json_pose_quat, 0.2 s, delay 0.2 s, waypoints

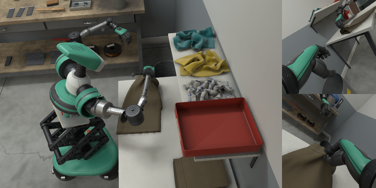R 566 -90 863, 11 18 -98, 47 86 21, 0, tips 22 38 124, 23 54 127, 7 48 125, -13 47 121, -27 49 109. L 622 356 854, 15 -47 -87, -26 83 -50, 57, tips 15 -11 124, 21 -83 125, 4 -83 125, -13 -84 122, -27 -85 109. Base. Camera -88 -1330 2241, 29 60 -74, 87 -49 -6
{"right": {"position": [0.566, -0.090, 0.863], "rotation": [0.029, 0.245, 0.964, 0.101], "gripper": 0.000, "thumb": [0.022, 0.038, 0.124], "index": [0.023, 0.054, 0.127], "middle": [0.007, 0.048, 0.125], "ring": [-0.013, 0.047, 0.121], "little": [-0.027, 0.049, 0.109]}, "left": {"position": [0.622, 0.356, 0.854], "rotation": [0.041, -0.149, 0.955, -0.253], "gripper": 0.057, "thumb": [0.015, -0.011, 0.124], "index": [0.021, -0.083, 0.125], "middle": [0.004, -0.083, 0.125], "ring": [-0.013, -0.084, 0.122], "little": [-0.027, -0.085, 0.109]}, "base": [0.000, 0.000, 0.000]}

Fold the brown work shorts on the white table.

{"right": {"position": [0.586, -0.053, 0.869], "rotation": [0.029, 0.245, 0.964, 0.099], "thumb": [0.019, 0.070, 0.108], "index": [0.019, 0.032, 0.117], "middle": [0.005, 0.039, 0.120], "little": [-0.027, 0.051, 0.109]}, "left": {"position": [0.622, 0.357, 0.854], "rotation": [0.041, -0.151, 0.955, -0.253], "middle": [0.004, -0.084, 0.125]}}
